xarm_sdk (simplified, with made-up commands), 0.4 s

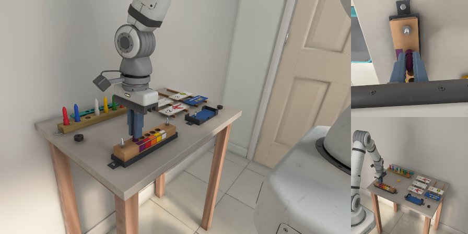R 503 167 826, 1 1 -100, 99 12 1, 11. Base. Camera 104 443 1090, 62 -67 -41, -70 -71 7
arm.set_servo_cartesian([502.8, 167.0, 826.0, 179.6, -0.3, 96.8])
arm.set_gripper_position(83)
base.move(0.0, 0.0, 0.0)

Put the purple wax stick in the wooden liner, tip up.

arm.set_servo_cartesian([502.6, 166.9, 820.2, 179.5, -0.4, 97.1])
arm.set_gripper_position(61)
base.move(0.3, 0.0, 0.0)
